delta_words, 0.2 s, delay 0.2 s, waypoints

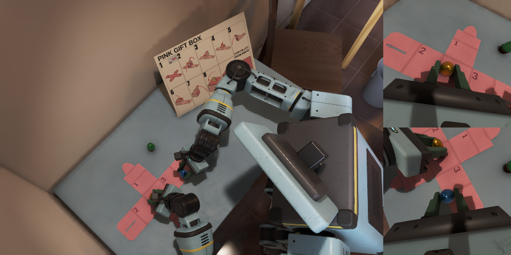R -76 1265 390, -43 85 -29, -57 -1 82, 33. L -194 1296 306, -65 69 31, 43 0 90, 33. Base. Camera 1321, -3 91 42, 100 4 0

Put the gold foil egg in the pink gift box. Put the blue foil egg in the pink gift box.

R right 0 tipaway 0 close 3 L left 1 down 1 tipaway 0 open 14 B500500500
